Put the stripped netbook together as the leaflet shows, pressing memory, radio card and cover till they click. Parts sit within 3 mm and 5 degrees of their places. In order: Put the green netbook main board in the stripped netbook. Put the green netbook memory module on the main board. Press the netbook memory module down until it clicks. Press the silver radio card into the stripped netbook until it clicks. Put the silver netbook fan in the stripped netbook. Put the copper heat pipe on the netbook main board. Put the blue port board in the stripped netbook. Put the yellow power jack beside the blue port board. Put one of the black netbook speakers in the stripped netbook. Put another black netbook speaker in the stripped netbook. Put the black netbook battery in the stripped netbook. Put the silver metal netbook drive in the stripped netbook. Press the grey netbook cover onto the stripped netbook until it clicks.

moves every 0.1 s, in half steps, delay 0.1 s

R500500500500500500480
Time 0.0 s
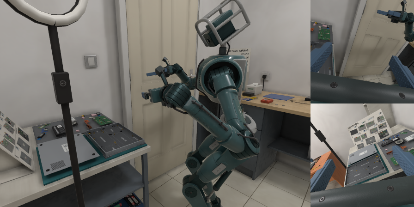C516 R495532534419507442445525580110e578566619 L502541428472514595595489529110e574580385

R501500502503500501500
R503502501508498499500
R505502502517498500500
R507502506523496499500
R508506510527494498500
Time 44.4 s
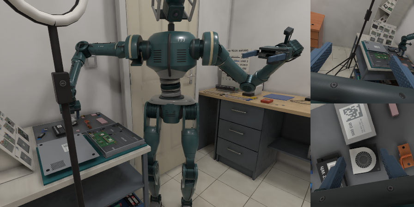C516 R367601508477589539586500551066e391494535 L601508430408514465463489592110e639547506

hold
hold
R502504499
R504510498498500501500
R504516498
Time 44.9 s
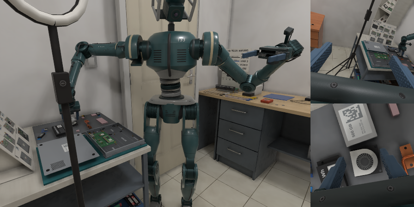C516 R367602508477589539586500551066e391495535 L601508430408514465463489592110e639547506

R501520497
R502518499499500503500
R502514499
R500510500500498500500
R500506500
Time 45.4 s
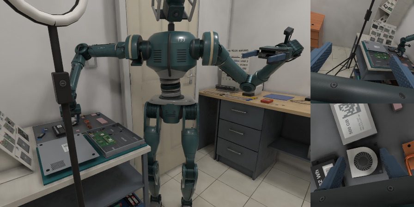C516 R367606508476589538586501551066e390498533 L601508430408514465463489592110e639547506

hold
R500500500500500500477
hold
hold
hold
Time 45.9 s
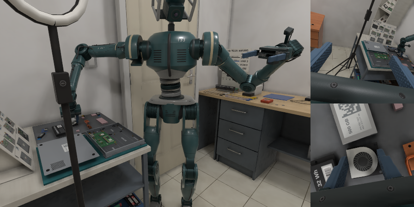C516 R367606508476589538586501551053e390498533 L601508430408514465463489592110e639547506

hold
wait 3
R500494500
R500486500
R500474500
R503466497
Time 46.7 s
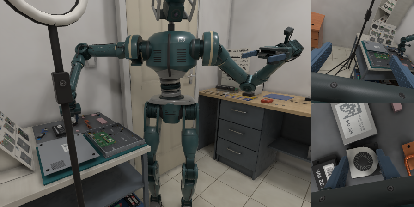C516 R367603508476589538586501551052e390496534 L601508430408514465463489592110e639547506

R514466486
R528470474
R545476456
R560482441500498500500
R570486433
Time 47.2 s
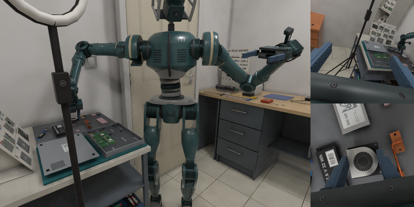C516 R377596499476589538585501552052e390496534 L601508430408514465463489592110e639547506

R573488429501498497500
R572492428501496497500
R572496428500496500500
R573500429e503554443
R573500429500498500500e507554437
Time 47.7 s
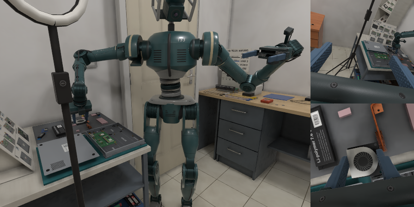C516 R397593480476589538584500554052e390509523 L601508430408514465463489592110e639547506

R572500428500496500500
R573502429
R572502428500498500500
R572502428500496500500
R573502429
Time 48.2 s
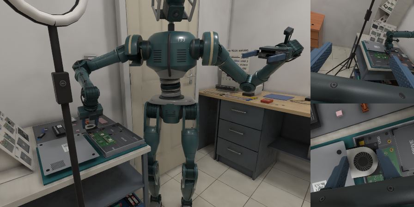C516 R417593461474589538582500557052e396524504 L601508430408514465463489592110e639547506

R572502428498496501500
R572506428e542524418
R573510429499498498500e544502411
R573510429499498498500e549498413
R570512433499496498500e554500420
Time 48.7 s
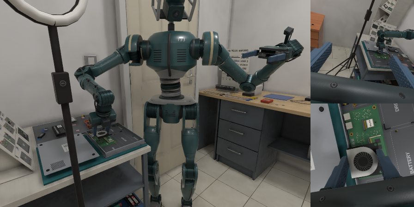C516 R438595442473589537581500559052e409530481 L601508430408514465463489592110e639547506

R560516441498496501500e552500431
R546518453e545502447
R529518471
R514514486
hold
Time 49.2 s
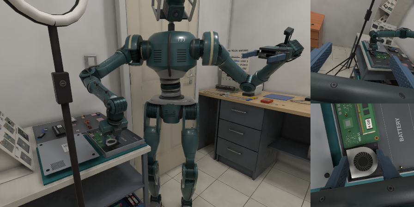C516 R449599431473589536580500560052e419531469 L601508430408514465463489592110e639547506

R500502500
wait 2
R500502500
R503504501501498497500
R503510501
R503514501499498498500
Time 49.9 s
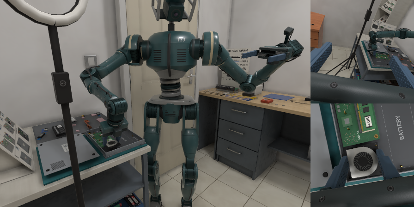C516 R449600431473589536579499561052e419531470 L601508430408514465463489592110e639547506

R503516501
R501516502
R500514500
R500510500
R500506500
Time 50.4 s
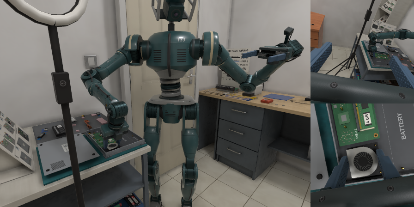C516 R449604432474590535579499561052e420533470 L601508430408514465463489592110e639547506

R500504500
hold
hold
R500502500500500500510
R500502500500500500507
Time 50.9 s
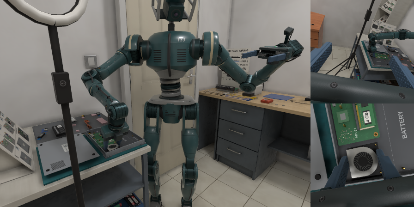C516 R449605432473590535579499561056e421533470 L601508430408514465463489592110e639547506

hold
hold
R500498500
R500492500
R500486500
R498476501
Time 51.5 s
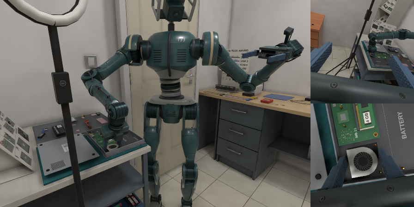C516 R449604432473590535579499561059e420533470 L601508430408514465463489592110e639547506

R497466503500498500500
R488464518502492499500
R476468536503482501500
R460476555503472501500
R449482570503464503500
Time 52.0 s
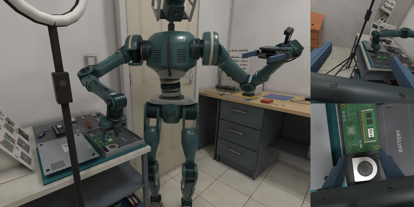C516 R444595439468589532570499571059e412528476 L601508430408514465463489592110e639547506

R442486582503458503500
R439488585503456503500
R439492585504456505500
R441496582502456506500
R441498582502456504500
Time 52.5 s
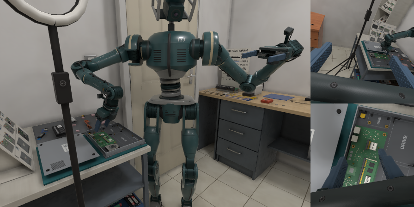C516 R427593461454587517536500593059e397520497 L601508430408514465463489592110e639547506

R439498583503458503500
R439500585502458506500
R442500582502456506500
R443502583502456504500
R442502582500456504500
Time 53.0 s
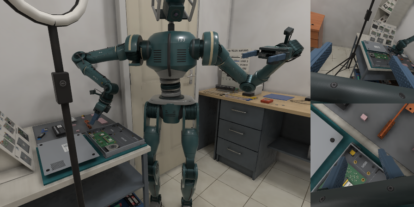C516 R410593483448585498495500600059e390506526 L601508430408514465463489592110e639547506

R442504582500456504500
R444508581500458504500
R445514578500458504500e526432574
R447518577499456503500e527440556
R450520574497460503500e523456540
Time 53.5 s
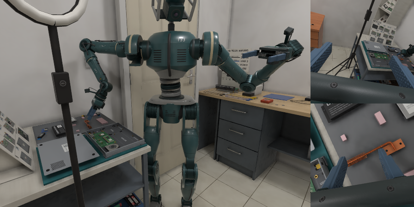C516 R395596504450583475456500590059e395486548 L601508430408514465463489592110e639547506

R458520567499466503500e514468524
R470516544498476501500
R483512526500486500500
R493506509501492502500
R499502503
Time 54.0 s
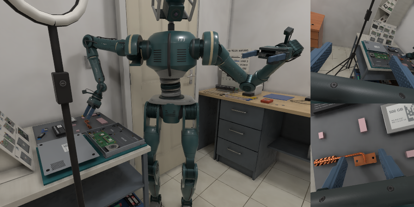C516 R387600515454582465439500579059e397483551 L601508430408514465463489592110e639547506

R500500500500500500500
hold
hold
R499504498
R497510499
R497516497500502500500
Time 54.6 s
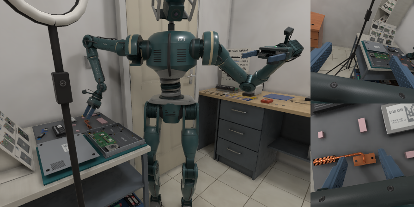C516 R387600515454582465439500579059e396484551 L601508430408514465463489592110e639547506

R497520497
R497518499e488518477
R498514501
R500510500
R500506500
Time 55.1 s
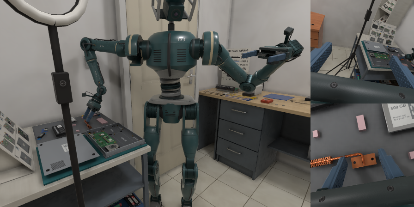C516 R386605515454582465439500580059e394488546 L601508430408514465463489592110e639547506

hold
hold
R500500500501500502477
hold
hold
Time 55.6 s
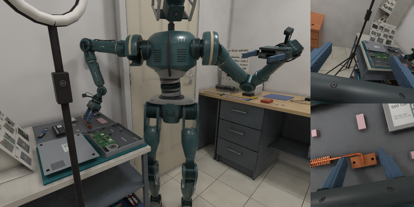C516 R386605515453581465439499580051e394488546 L601508430408514465463489592110e639547506

hold
hold
hold
R500494500
R500486500
R500474500
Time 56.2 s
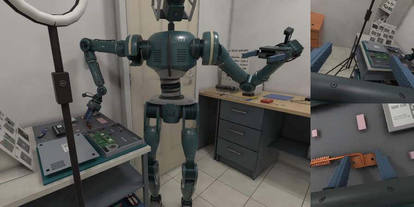C516 R386604515453582466439499580047e394487547 L601508430408514465463489592110e639547506

R504466494
R513464480497500499500
R523466461
R535472438
R548478420
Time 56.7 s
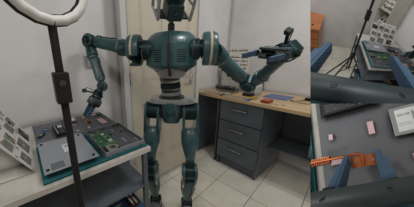C516 R392595507454582465439500580047e396481549 L601508430408514465463489592110e639547506

R553486412
R553490407
R553494407
R555498407
R555500407
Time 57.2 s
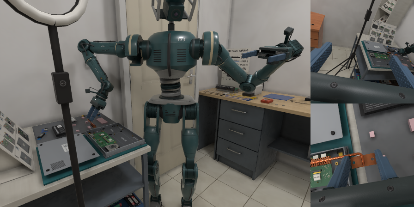C516 R407593483454582465439500580047e391495538 L601508430408514465463489592110e639547506

R555502407498502501500
R553502407
R556504408
R554510409e514566406
R554514409499500498500e520558406
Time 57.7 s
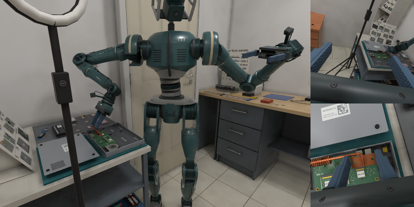C516 R422594458454582466440500580046e392516515 L601508430408514465463489592110e639547506

R546518421e525548419
R538520439
R522518465
R510514483
R504508494
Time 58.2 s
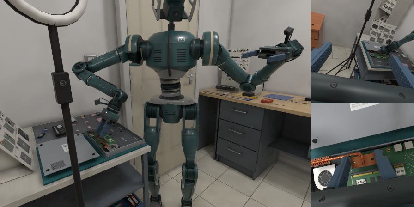C516 R431598444454582466440500580046e397525501 L601508430408514465463489592110e639547506

hold
hold
R498502501
R498506501
R497510499
R497514499500498500500
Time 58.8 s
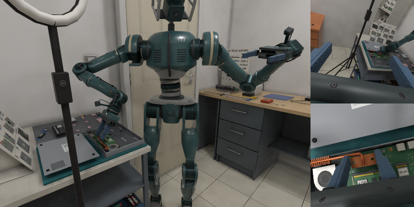C516 R431600444454582465440500580046e397525500 L601508430408514465463489592110e639547506

R498518501
R500518500
R502514499
R500510500
R500508500
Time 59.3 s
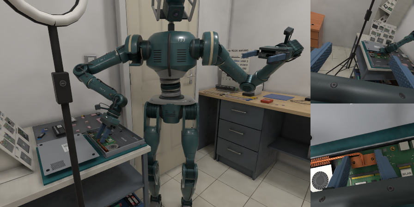C516 R431604444454582465440500580046e398527500 L601508430408514465463489592110e639547506

hold
R500502500
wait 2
R500502500500500500510
R500502500500500500507
hold
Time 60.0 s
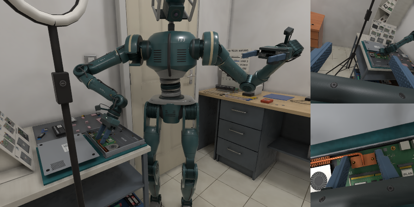C516 R431605444454582465440500580054e398527500 L601508430408514465463489592110e639547506

hold
R500496500
R500490500
R500480500
R498470501500502500500
